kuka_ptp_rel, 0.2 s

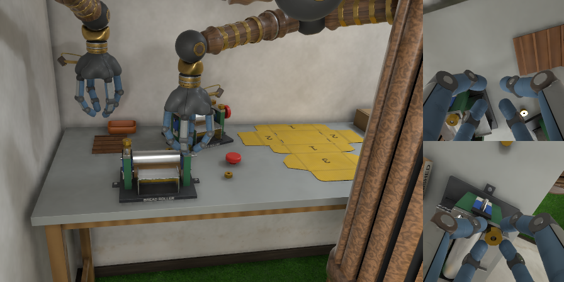R joints -19 78 -98 85 79 -81 -47, 416 344 140, 0 0 -100, -89 46 0, 33, tips 0 -27 179, 26 0 178, 0 26 179, -27 0 179. L joints 73 95 -110 96 93 -69 -138, 631 558 189, 1 0 -100, 94 35 1, 34, tips 0 26 178, 27 0 179, 0 -27 178, -26 0 179. Torso joints 417. Base. Camera -489 649 594, 84 -35 -41, -36 -93 6

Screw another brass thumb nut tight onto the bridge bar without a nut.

R: PTP_REL {A1 -0.19, A2 1.28, A3 -1.25, A4 -0.06, A5 1.57, A6 1.06, A7 -20.52}
R: GRIP(33.9)
L: PTP_REL {A1 0.01, A2 0.10, A3 0.09, A4 0.04, A5 0.10, A6 -0.08, A7 -0.01}
L: GRIP(33.9)
SET_torso({t1 -1.5})
